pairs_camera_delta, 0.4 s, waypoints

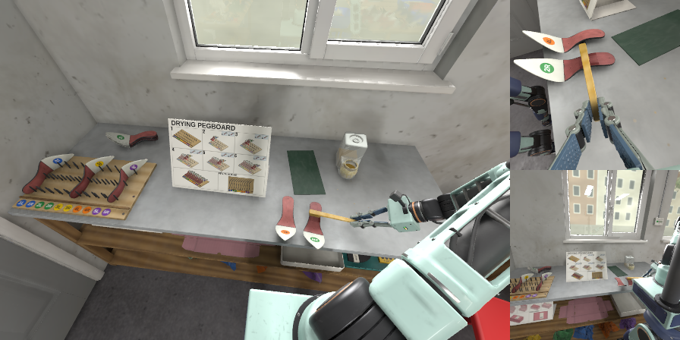R 378 190 775, -63 32 71, 25 -78 57, 13. Base. Head 6 49. Camera 762, 0 -66 -75

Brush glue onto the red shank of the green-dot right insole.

position x=+6 y=-17 z=+13 rotation rx=-4.1 ry=-0.3 rz=+0.9 grip=-4 | base forward=+0 left=+0 turn_left=+0.0 | head pan=-0.2 tilt=-0.1
